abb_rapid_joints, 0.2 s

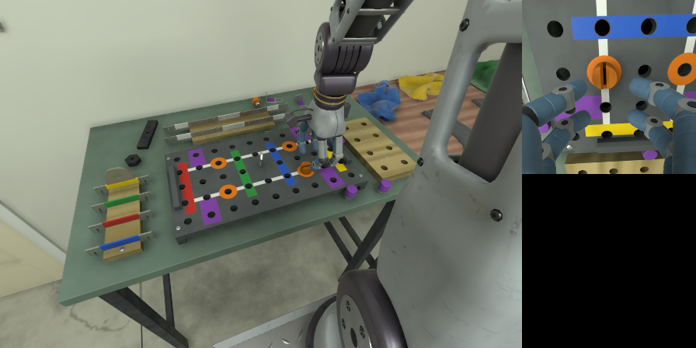R joints 17 11 132 0 35 -17, 667 -112 52, 4 -1 -100, 100 -1 4, 41, tips 18 -28 147, 18 28 147, -18 28 147, -18 -28 147. Torso joints 373. Camera 300 163 462, 64 -23 -73, -34 -94 0
MoveAbsJ [16.9,11.0,132.0,0.4,34.6,-16.6], vmax, fine, tool0;
g_MoveTo 40.6;
Set_thumb [18.4,-28.5,146.5];
Set_index [18.4,28.2,146.7];
Set_middle [-18.4,27.7,146.6];
Set_ring [-18.4,-27.8,146.6];
Set_torso [372.8];

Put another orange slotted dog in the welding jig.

MoveAbsJ [20.0,14.5,123.4,0.3,40.3,-31.1], vmax, fine, tool0;
g_MoveTo 41.2;
Set_thumb [18.4,-28.8,146.5];
Set_index [18.4,28.7,146.7];
Set_middle [-18.4,28.2,146.5];
Set_ring [-18.4,-28.2,146.5];
